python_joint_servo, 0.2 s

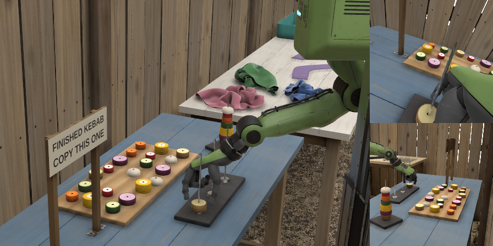R joints -31 4 104 -32 36, 312 -164 55, 15 31 -94, 90 -44 0, 35, tips 15 12 125, 15 81 125, 6 44 72, -10 40 65. Torso joints 926. Base. Camera 485 1280 802, -8 -93 -35, -100 8 3
arm.servo_j([-0.543, 0.068, 1.819, -0.557, 0.630])
arm.gripper.move(0.035)
arm.move_thumb(0.015, 0.012, 0.125)
arm.move_index(0.015, 0.081, 0.125)
arm.move_middle(0.006, 0.044, 0.072)
arm.move_ring(-0.010, 0.040, 0.065)
torso.move(0.926)
base.move(0.000, 0.000, 0.000)

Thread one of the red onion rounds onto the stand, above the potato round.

arm.servo_j([-0.584, 0.083, 1.999, -0.695, 0.644])
arm.gripper.move(0.036)
arm.move_middle(0.006, 0.043, 0.074)
arm.move_ring(-0.010, 0.041, 0.066)
